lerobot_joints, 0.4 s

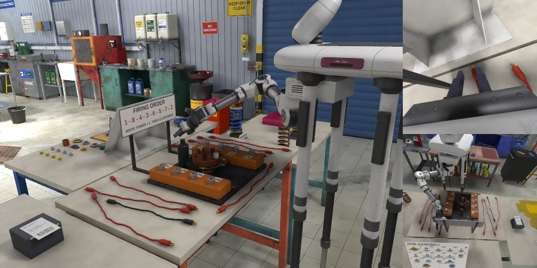R joints 40 104 -111 102 44 -42 -89, 910 93 80, 76 15 -63, 9 -99 -13, 28. Torso joints 621. Base. Camera -422 1270 662, 66 -68 -31, -72 -69 -4
{"j1.pos": 40.1, "j2.pos": 104.1, "j3.pos": -111.1, "j4.pos": 102.2, "j5.pos": 43.6, "j6.pos": -42.2, "j7.pos": -88.7, "grip.pos": 26, "t1.pos": 621.0, "forward.pos": 0.0, "left.pos": 0.0, "turn_left.pos": 0.0}

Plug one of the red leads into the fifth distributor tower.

{"j1.pos": 37.6, "j2.pos": 102.2, "j3.pos": -114.4, "j4.pos": 99.6, "j5.pos": 37.7, "j6.pos": -41.4, "j7.pos": -91.4, "grip.pos": 26, "t1.pos": 621.0, "forward.pos": 0.0, "left.pos": 0.0, "turn_left.pos": 0.0}
